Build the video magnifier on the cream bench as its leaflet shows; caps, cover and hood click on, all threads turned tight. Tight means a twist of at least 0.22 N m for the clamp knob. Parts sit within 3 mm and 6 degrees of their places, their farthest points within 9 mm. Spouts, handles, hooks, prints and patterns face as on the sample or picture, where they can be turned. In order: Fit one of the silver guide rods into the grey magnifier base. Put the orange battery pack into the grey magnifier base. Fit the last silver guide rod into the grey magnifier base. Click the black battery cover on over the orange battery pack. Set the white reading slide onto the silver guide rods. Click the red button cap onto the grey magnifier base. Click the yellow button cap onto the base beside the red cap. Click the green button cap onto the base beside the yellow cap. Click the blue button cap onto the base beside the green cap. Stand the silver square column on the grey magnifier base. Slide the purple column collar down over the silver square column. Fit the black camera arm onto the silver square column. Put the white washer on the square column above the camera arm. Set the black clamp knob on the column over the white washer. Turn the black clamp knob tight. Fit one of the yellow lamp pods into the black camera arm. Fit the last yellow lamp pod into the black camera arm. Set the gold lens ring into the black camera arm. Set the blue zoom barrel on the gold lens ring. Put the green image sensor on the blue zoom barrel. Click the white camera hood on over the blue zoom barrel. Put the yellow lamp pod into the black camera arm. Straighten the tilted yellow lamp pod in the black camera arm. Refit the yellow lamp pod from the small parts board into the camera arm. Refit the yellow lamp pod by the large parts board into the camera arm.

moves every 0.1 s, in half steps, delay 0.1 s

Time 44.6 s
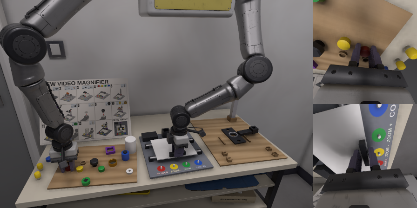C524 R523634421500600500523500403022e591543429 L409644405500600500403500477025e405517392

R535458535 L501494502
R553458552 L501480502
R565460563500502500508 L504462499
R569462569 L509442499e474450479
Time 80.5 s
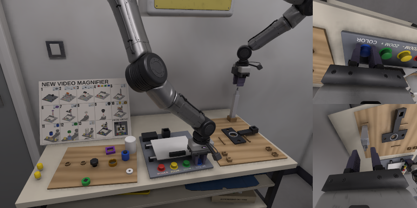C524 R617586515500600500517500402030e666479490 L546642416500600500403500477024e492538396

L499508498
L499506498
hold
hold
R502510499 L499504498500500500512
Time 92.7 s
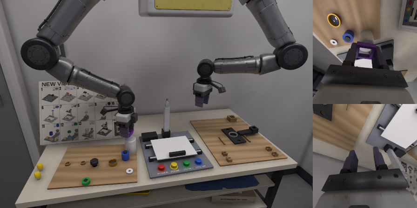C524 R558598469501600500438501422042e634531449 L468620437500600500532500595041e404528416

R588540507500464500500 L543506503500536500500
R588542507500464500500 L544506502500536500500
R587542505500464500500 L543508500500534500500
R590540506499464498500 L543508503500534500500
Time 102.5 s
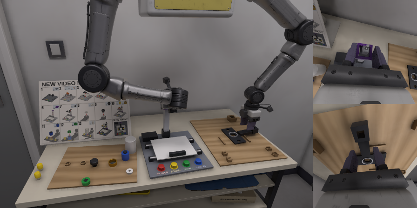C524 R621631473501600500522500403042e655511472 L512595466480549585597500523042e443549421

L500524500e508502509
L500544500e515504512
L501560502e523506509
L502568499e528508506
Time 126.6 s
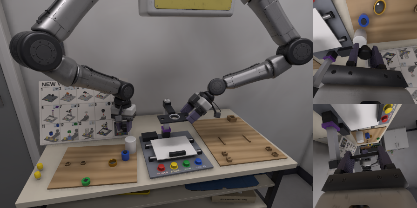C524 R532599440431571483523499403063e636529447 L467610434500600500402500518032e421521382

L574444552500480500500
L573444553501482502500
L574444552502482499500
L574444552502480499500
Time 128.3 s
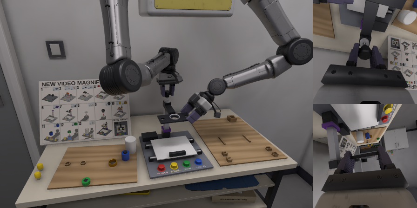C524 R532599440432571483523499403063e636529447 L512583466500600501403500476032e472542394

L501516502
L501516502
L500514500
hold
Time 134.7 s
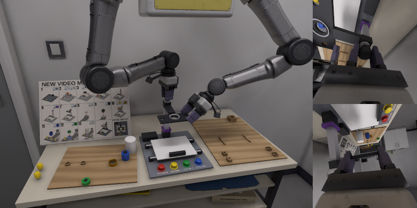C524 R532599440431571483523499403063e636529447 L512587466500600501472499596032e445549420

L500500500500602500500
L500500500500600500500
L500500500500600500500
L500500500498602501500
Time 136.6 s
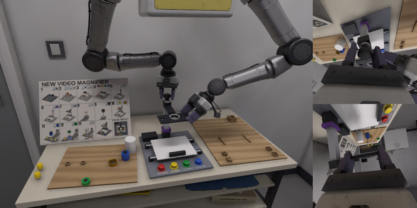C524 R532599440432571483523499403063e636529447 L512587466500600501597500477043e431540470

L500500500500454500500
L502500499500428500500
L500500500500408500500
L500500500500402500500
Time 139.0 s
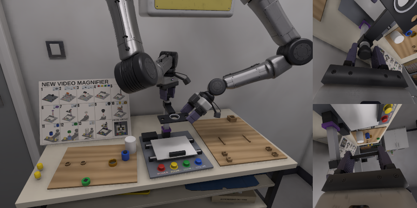C524 R532599440432571483523499403063e636529447 L512587466500600500429500430034e485537389

L501500502501536502500e461518513
L501500502500570500500
L501500502500592500491
L501500502500600500500
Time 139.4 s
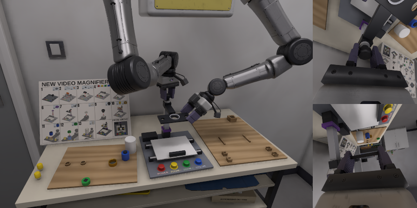C524 R532599440431571483523500403063e636529447 L512587466499600500410500456032e479539391

L500500500500602500500
L500500500500602500500e417528559
L500500500500600500500
L501500502500600500500
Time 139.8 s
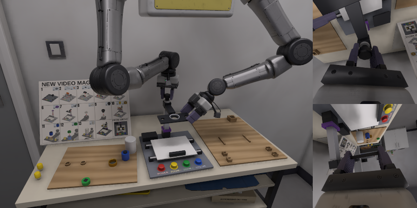C524 R532599440431571483523500403063e636529447 L512587466499600501405499532032e461546402

L500500500500600500500
L500500500500600500500
L500500500500602500500
L501500502498602501500
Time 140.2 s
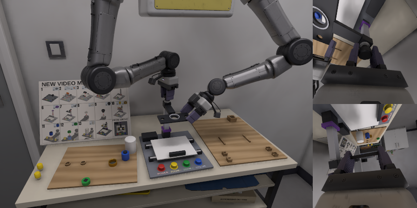C524 R532599440431571483523499403063e636529447 L512587466499600501454499589032e448549417

L501500502498600501500
L500500500500600500500
L500500500500600500500
L500500500498600501500
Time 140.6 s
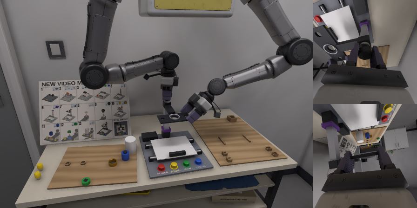C524 R532599440431571483523499403063e636529447 L512587466499600501529499596032e438549433

L501500502498600501500
L500500500498600501500
L500500500498600501500
L500500500498602501500
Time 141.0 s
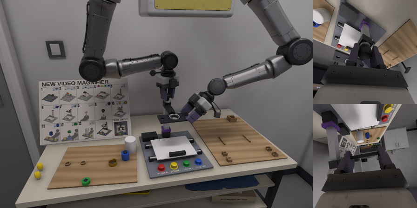C524 R532599440431571483523499403063e636529447 L512588466500600501587500549032e432546451

L501500502498598501511
L500500500498580501500
L500500500498552501500
L500500500498508501500
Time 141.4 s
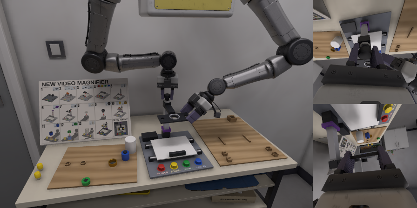C524 R532599440431571483523499403063e636529447 L512588466500600501599500485034e431541467

L503500501500466500500
L502500499500430500500
L501500502500408500500
L500500500500400500500
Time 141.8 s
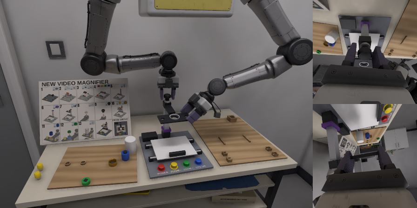C524 R532599440431571483523499403063e636529447 L512588466499600500598500517043e431543463

L500500500502398499500
L500500500502400499500
L500500500500400500500
L500500500500400500500
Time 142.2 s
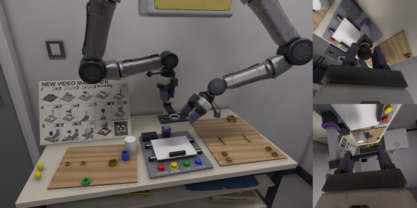C524 R532599440431571483523499403063e636529447 L512588466500600500558500581043e433547446

L500500500500400500500
L501500502502400499500
L501500502503398501500
L500500500501400502500
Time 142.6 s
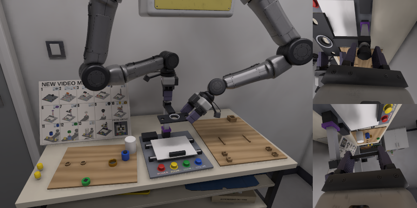C524 R532599440431571483523499403063e636529447 L512588466500600500485500599043e440549429

L500500500500400500500
L500500500502400499500
L500498500502400499500
L500498500500400500500
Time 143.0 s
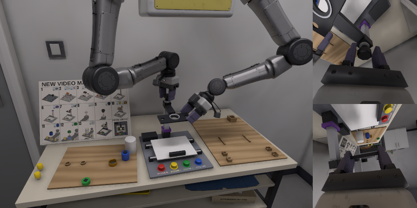C524 R532599440431571483523499403063e636529447 L512588466500600500420500560043e451549412

L500500500500400500500
L500500500500400500500
L500500500500400500500
L501500502503400501500
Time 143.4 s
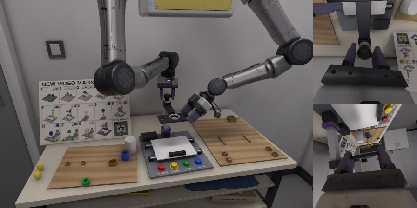C524 R532599440431571483523499403063e636529447 L512588466500600500401500488043e467544398

L500500500503404501484
L500500500500422500500
L500500500500444500500
L500500500501470502500
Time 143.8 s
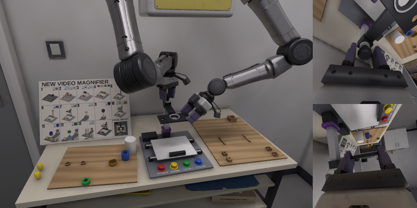C524 R532599440431571483523499403063e636529447 L512588466500600500429500430043e484537389

Le502498499
hold
hold
hold
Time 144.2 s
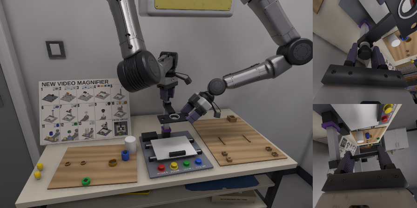C524 R532599440431571483523499403063e636529447 L512588466499600501435500424033e487535388

hold
L501500502499522498500
L501500502500546500500
L501500502500572500490
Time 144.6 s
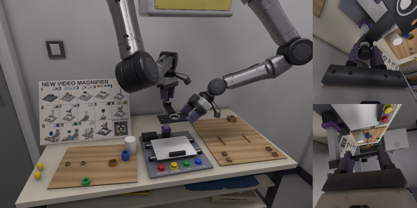C524 R532599440431571483523499403063e636529447 L512588466499600500426500432032e486536389

L501500502500590500500
L500500500500598500500e411534546
L500500500500602500500
L500500500499602498500
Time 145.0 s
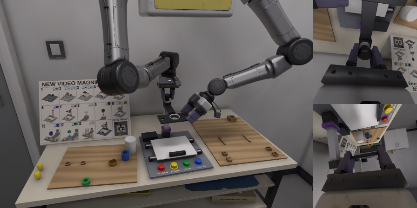C524 R532599440431571483523499403063e636529447 L512588466499600501400499494032e470543396

L500500500500600500500
L500500500500600500500
L501500502498600501500
L501500502498600501500
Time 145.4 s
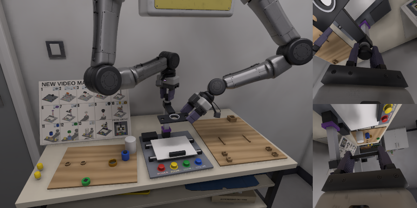C524 R532599440431571483523499403063e636529447 L512588466499600501424499565032e454548409

L500500500498600501500
L500500500498600501500
L500500500498602501500
L500500500498602501500
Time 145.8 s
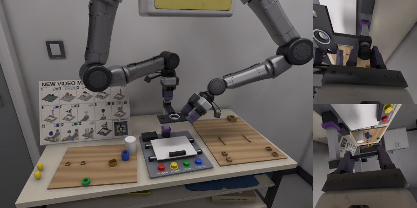C524 R532599440431571483523499403063e636529447 L513588466500600501491499600032e442549425

L500500500498600501500
L500500500498600501500
L500500500498600501500
L500500500498600501500
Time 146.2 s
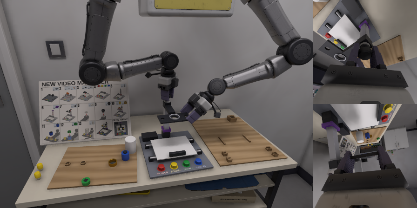C524 R532599440431571483523499403063e636529447 L512588466500600501563499578032e434548442

L500500500498600501500
L500500500499602503500
L500500500499598503511
L500500500498578501500
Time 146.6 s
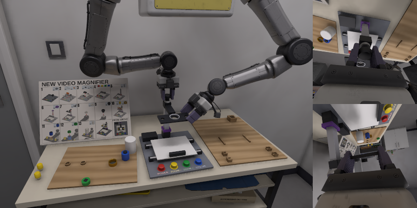C524 R532599440431571483523499403063e636529447 L512588466500600501599500512032e431544460

L498500501498552501500
L500500500501508502500
L501498502500466500500
L502498499500430500500
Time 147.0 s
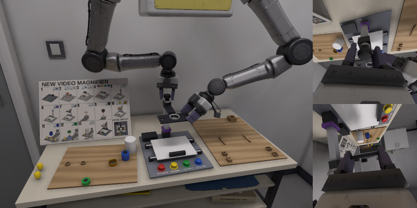C524 R532599440431571483523499403063e636529447 L512588466500600501599501488043e431541469

L501500502500408500500
L502500499500400500500
L500500500500398500500
L500500500502400499500
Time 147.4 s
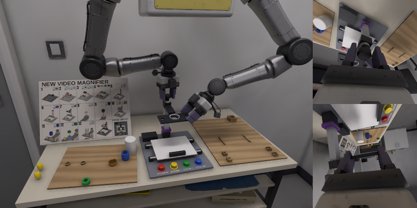C524 R532599440432571483523499403063e636529447 L513588466499600500585500553043e432545455

L500500500502400499500
L500500500500400500500
L500500500500400500500
L500500500500400500500
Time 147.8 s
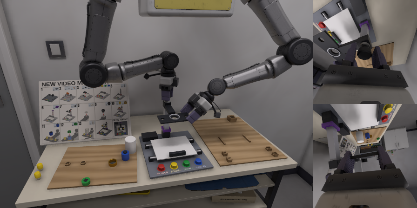C524 R532599440431571483523499403063e636529447 L512588466500600500524500597043e436548437

L500500500502400499500
L500500500503400501500
L500500500501400502500
L501500502500400500500
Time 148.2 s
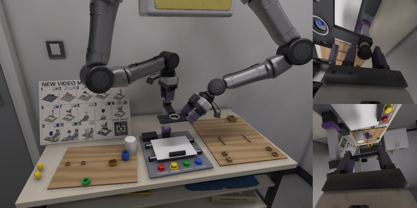C524 R532599440431571483523499403063e636529447 L512588466500600500449499586043e445549420

L501500502502400499500
L500500500502400499500
L500500500500400500500
L500500500500400500500
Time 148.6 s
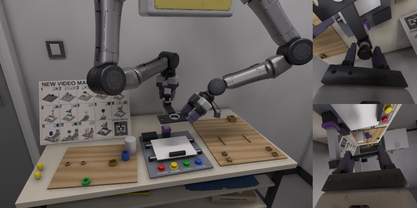C524 R532599440431571483523499403063e636529447 L512588466500600500404500527043e458547405

L500500500500400500500
L500500500502400499500
L500500500503404501484
L500498500501420502500e566472473
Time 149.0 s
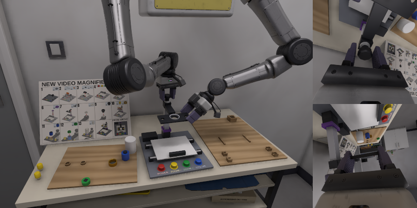C524 R532599440431571483523499403063e636529447 L512588466500600500412500452043e476540393

L500498500500446500500
L499500503500492500500
L500500500500534500500
L499500503500570500500
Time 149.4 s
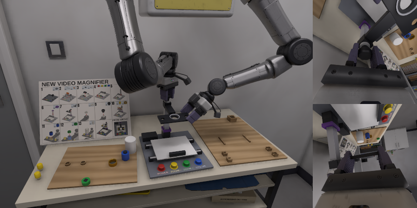C524 R532599440431571483523499403063e636529447 L513588466499600500427500432033e485536389

L501500502500592500500
L501500502500600500500
L500500500500602500490e414532554
L500500500500604500500
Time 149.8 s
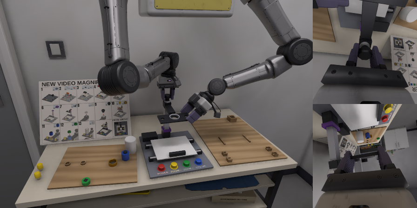C524 R532599440431571483523499403063e636529447 L512588466499600500400499493032e470543396

L500500500500602500500
L501500502500602500500
L501500502500602500500
L500500500500600500500
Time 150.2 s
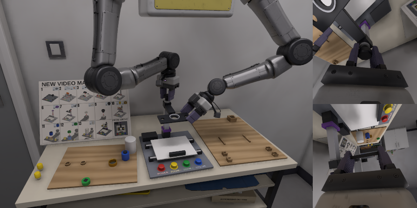C524 R532599440431571483523499403063e636529447 L512588466499600501425499566032e454548409

L500500500500600500500
L500500500500602500500
L500500500500600500500
L501500502498600501500
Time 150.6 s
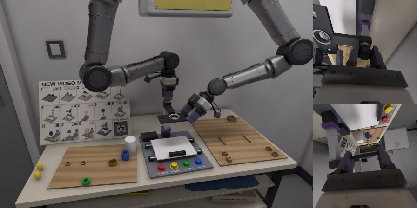C524 R532599440431571483523499403063e636529447 L512588466500600501491499600032e442549425

L501500502498602501500
L500500500498602501500
L500500500500600500500
L500500500498600501500
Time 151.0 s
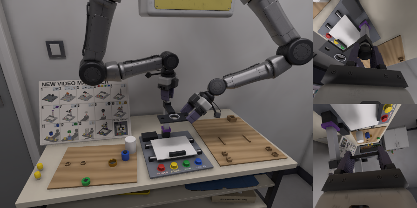C524 R532599440431570483523499403063e636529447 L512588466500600501563499577032e435548442

L501500502498600501500
L501500502498600501500
L501500502498598501511
L501500502498580501500
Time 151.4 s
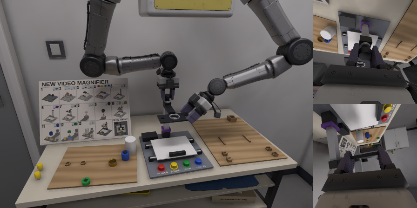C524 R532599440431570483523498403063e636529447 L512588466500600501599500513032e431544460

L501500502498558501500
L500500500498530501500
hold
L500500500500502500500
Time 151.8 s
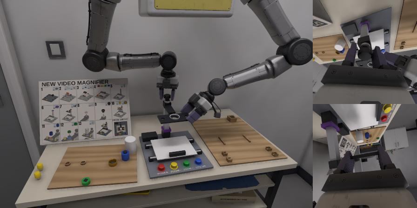C524 R532599439431571483523499403063e636529447 L512588466499600501597501477043e431540470

hold
hold
hold
L501500502499478498500
L501500502499452498500
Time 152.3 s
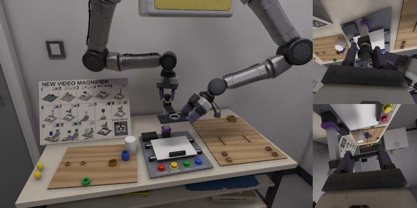C524 R532599439431571483523499403063e636529447 L512588466499600501597501476043e431540471

L499500498500428500500
L500500500500410500500
L500500500500400500500
L498500501501398502500
